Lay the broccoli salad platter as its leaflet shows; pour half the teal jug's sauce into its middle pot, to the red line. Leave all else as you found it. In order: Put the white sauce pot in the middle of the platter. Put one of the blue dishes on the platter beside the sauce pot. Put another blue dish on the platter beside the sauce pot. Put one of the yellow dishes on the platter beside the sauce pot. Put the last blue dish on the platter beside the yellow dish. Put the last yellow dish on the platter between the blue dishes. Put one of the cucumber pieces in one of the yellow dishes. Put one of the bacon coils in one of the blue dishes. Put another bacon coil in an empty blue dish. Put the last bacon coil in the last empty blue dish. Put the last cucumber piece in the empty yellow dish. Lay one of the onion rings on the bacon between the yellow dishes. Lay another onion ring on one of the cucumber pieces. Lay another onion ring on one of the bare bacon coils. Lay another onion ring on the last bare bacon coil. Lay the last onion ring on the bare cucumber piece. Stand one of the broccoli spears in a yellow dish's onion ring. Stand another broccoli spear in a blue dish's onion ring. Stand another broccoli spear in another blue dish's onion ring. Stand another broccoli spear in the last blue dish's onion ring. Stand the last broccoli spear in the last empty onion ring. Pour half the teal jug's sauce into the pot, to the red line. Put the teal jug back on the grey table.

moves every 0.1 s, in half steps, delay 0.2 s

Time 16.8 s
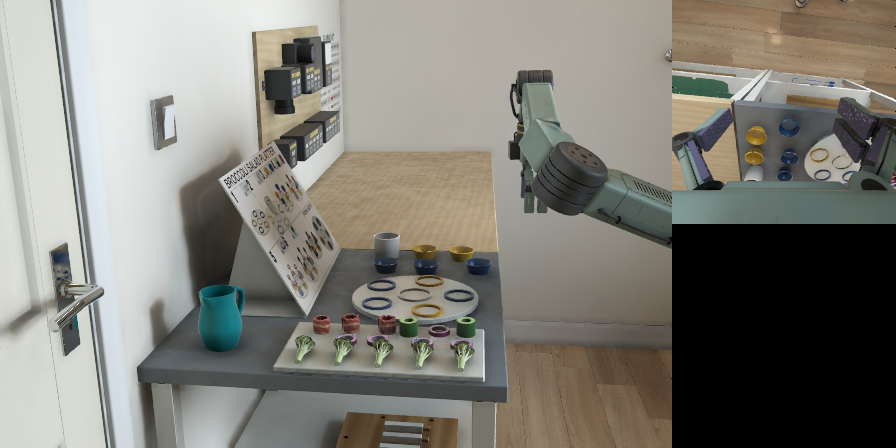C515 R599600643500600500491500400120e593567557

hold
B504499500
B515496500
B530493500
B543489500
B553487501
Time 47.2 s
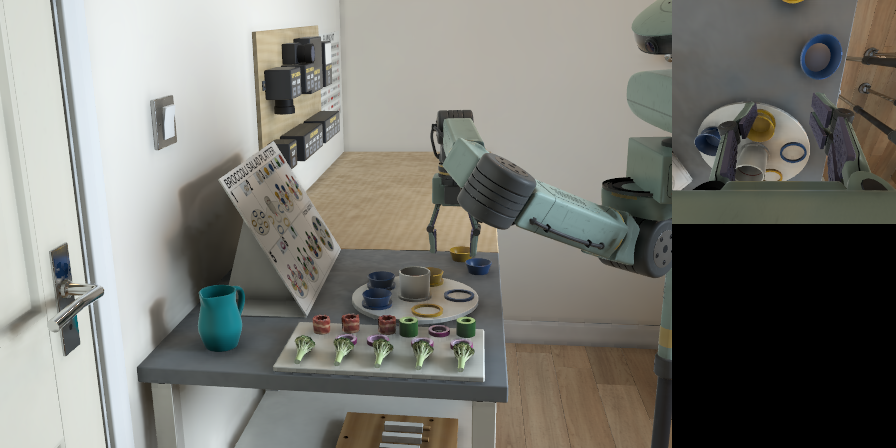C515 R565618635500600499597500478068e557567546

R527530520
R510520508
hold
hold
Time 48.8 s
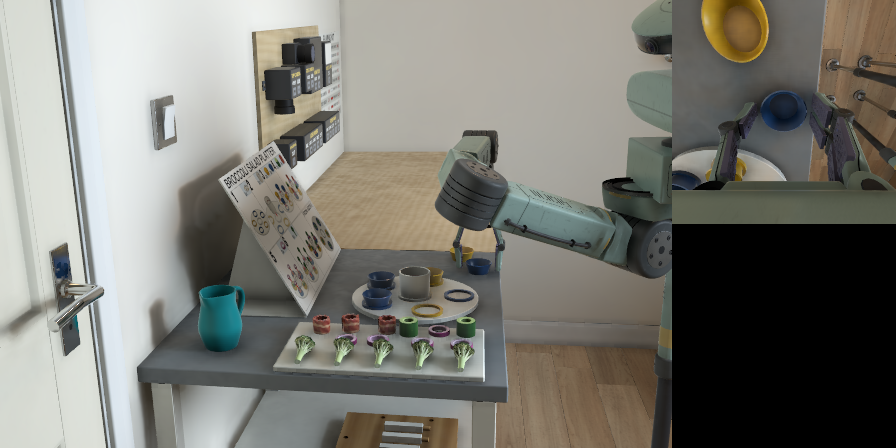C515 R573629641501600500597499477061e552572553

hold
hold
R500500500500500500495
hold
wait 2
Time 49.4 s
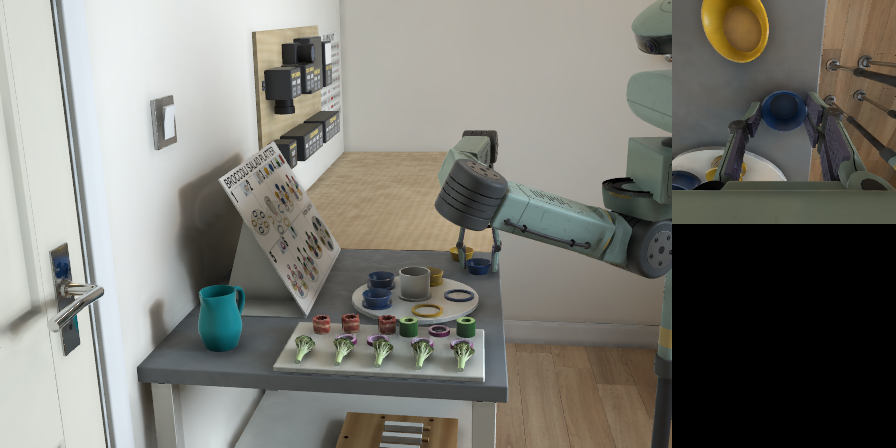C515 R573629641501600500597499477053e552572553

hold
R500484498
R496466493
R487452470
R476448442
R468464415500500500500
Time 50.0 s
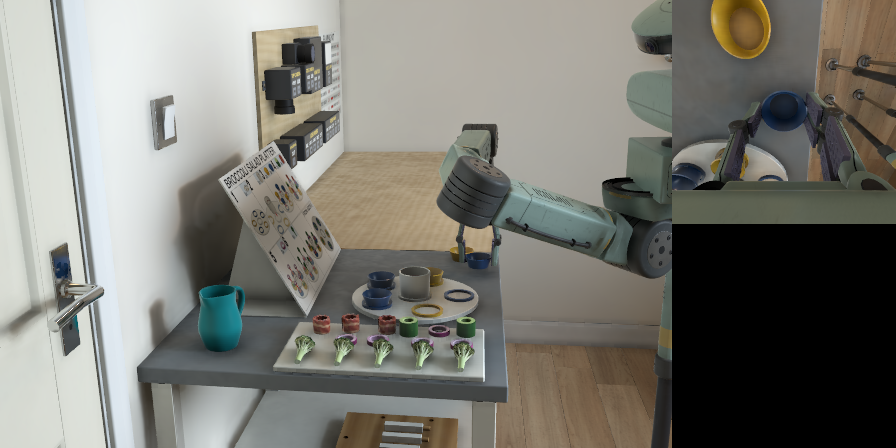C515 R571621637500600500597500477053e554570550

R459480397
R455494387
R455500389e569518399
R459508397e579504407
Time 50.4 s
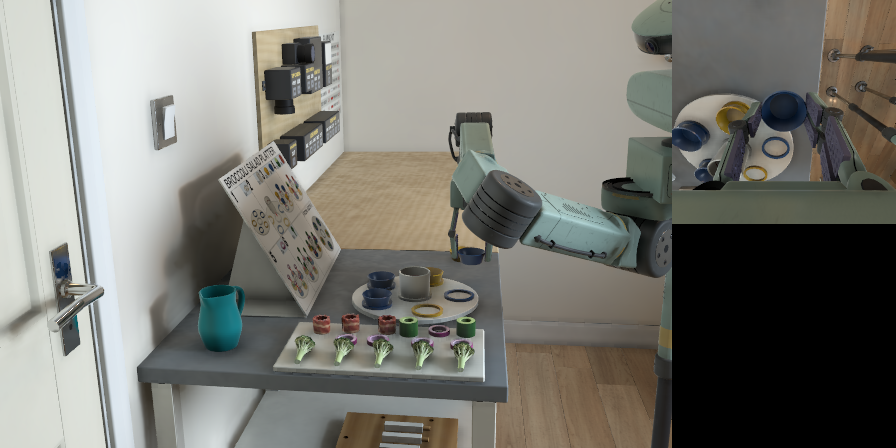C515 R563617618500600501597500477053e564576529

R464514410e579492426
R475524440e556494452
R487524470e525506476
R495516489
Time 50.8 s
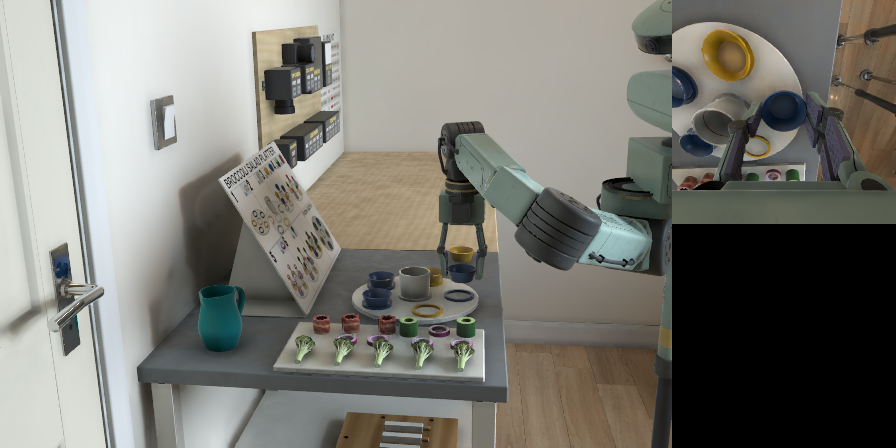C515 R556620599501600500597499477053e579576513

R499506496
hold
hold
R500508502
R499516502
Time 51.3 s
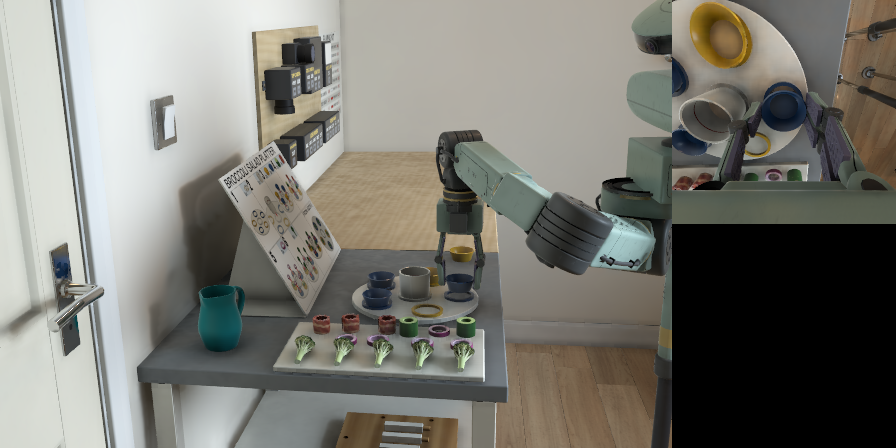C515 R555622597500600500597500477053e580577512

R498518500
R500514500
R500508500
hold
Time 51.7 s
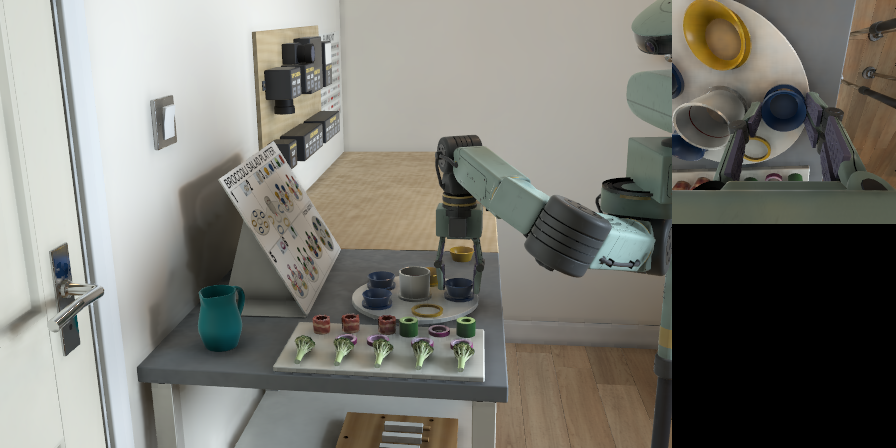C515 R555626598500600500597500477053e580579512

hold
R500500500500500502510
hold
hold
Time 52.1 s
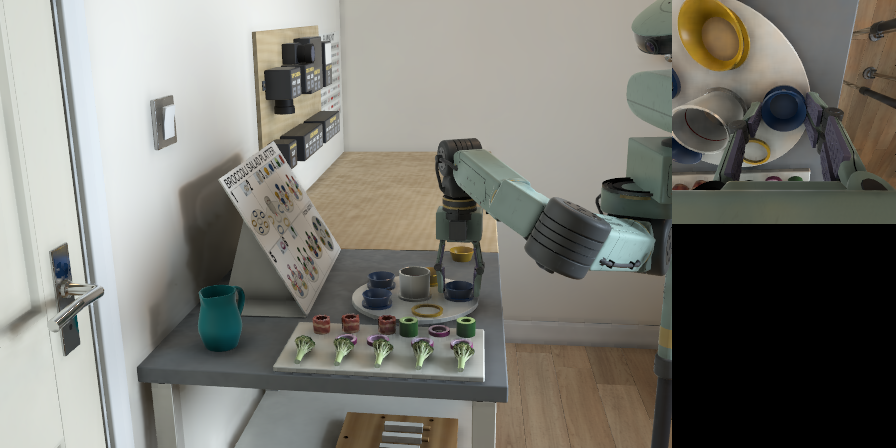C515 R555626598500600500597500477056e580579512

hold
hold
hold
R500482500500500500504
R500462502
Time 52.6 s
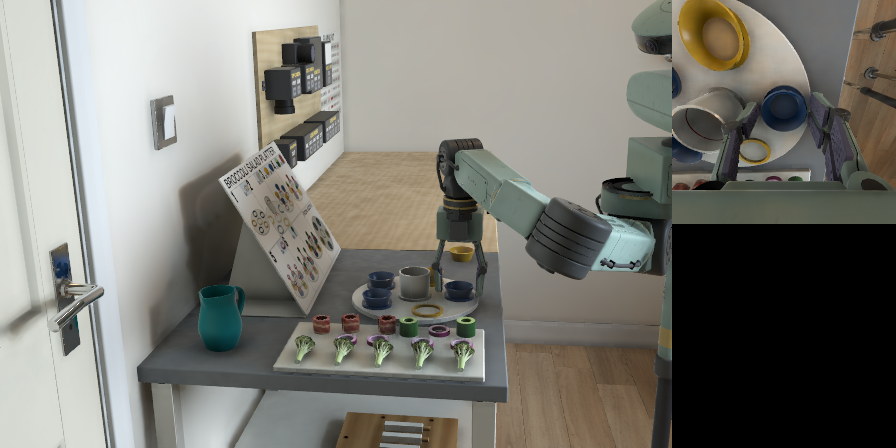C515 R555626598500600500597500477063e580579512

R505436519
R508422541
R514432575
R521454604
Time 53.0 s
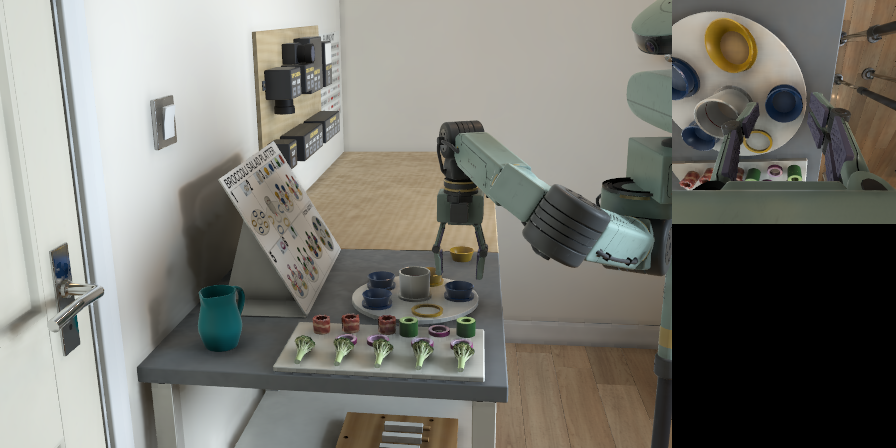C515 R556612604499600500597501477067e578572516

R523474624e428464605
R524490626e426482614
R524500626501498498500e426502620
R526504627e437504626
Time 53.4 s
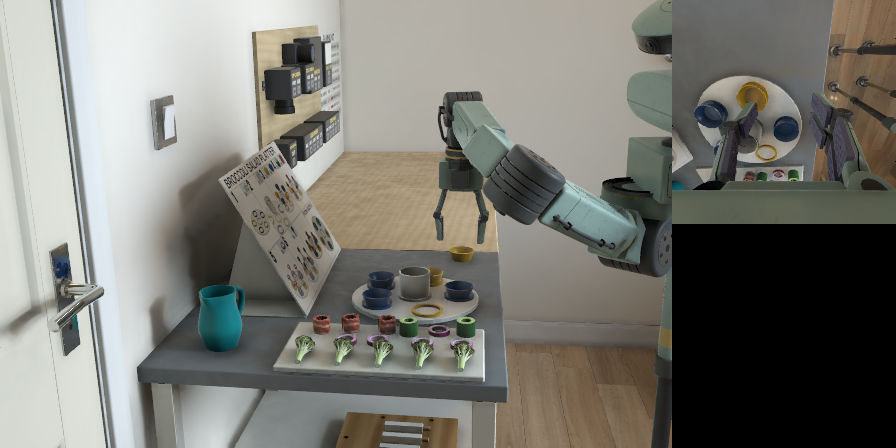C515 R561607630500600499597500477068e564563538

R525514624e450510625
R524528620e455524624
R518550601e464532601
R514568577
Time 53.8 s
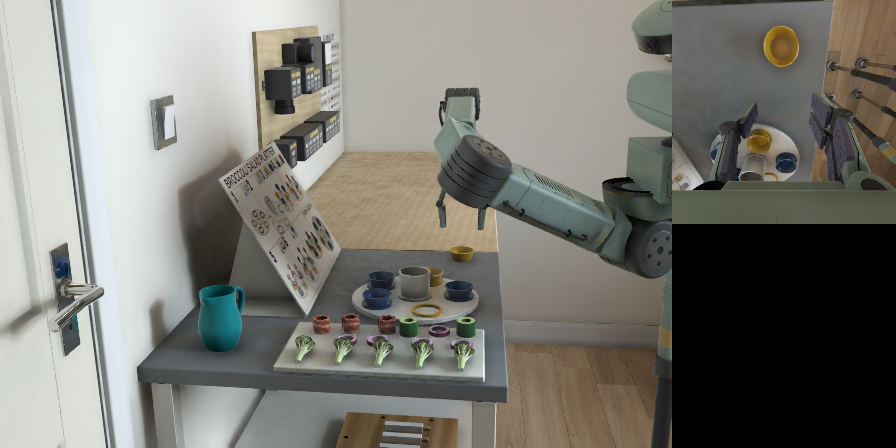C515 R565610652501600499598499478067e552565565

R508562543
R505550519
R499528504
hold
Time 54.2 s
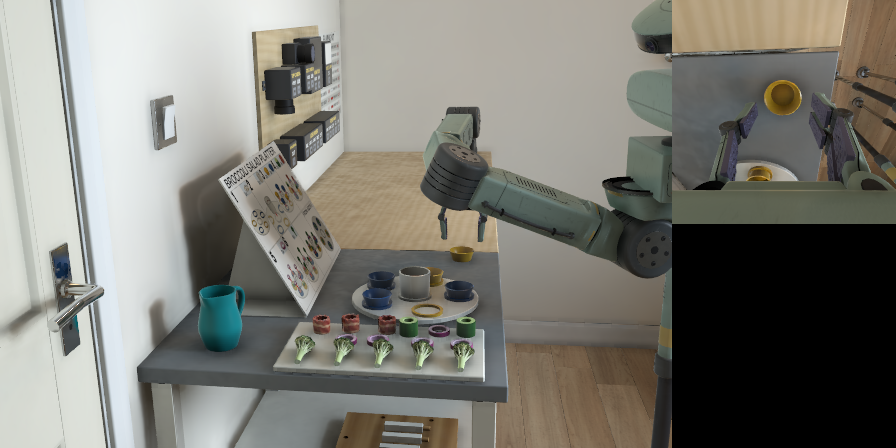C515 R567622664500600499598500478068e548570576

hold
hold
R500512500
R500524500
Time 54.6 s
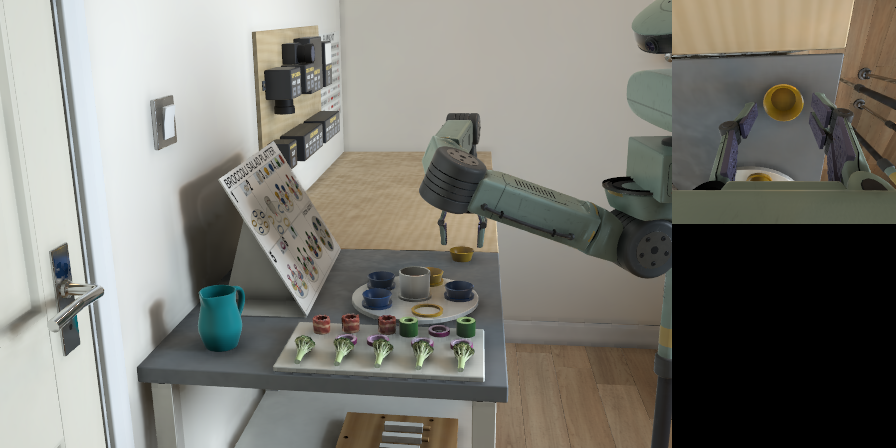C515 R567623664500600500598500478068e548571576

R498528500
R498526500
R500516500
hold
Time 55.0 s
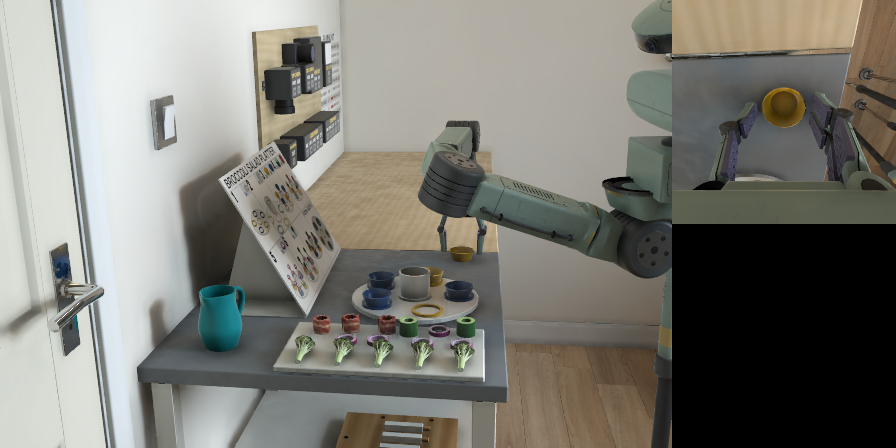C515 R567628664500600500598500478068e547573576

hold
R500500500500500500482
hold
hold
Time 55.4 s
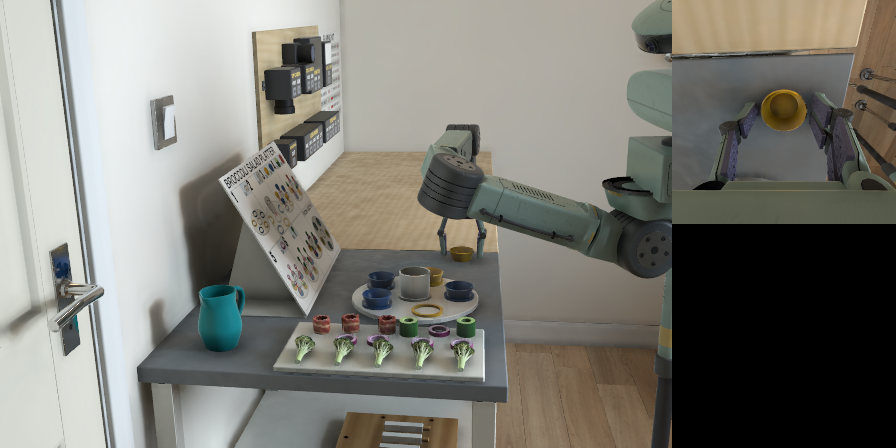C515 R567629664500600500598500478067e547573575

hold
hold
R500502500
R500502500500500500494
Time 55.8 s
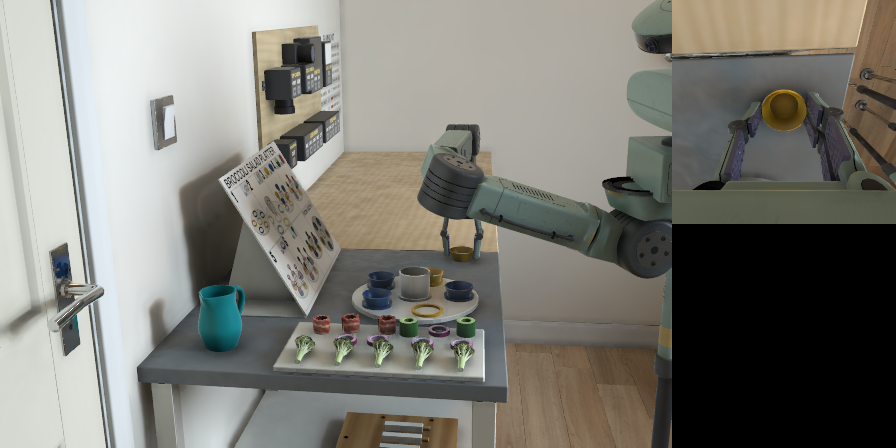C515 R567629664500600500598500478054e547573576

hold
hold
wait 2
R500482500
R498460499500496500500
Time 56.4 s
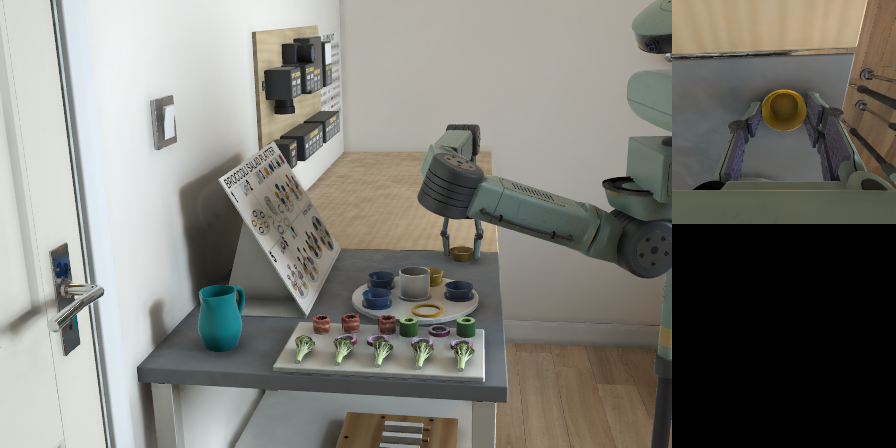C515 R567629664500600500598500478054e547573576

R489428488500490500500
R477408475500486500500
R454412451500484500500
R432430430500482500500
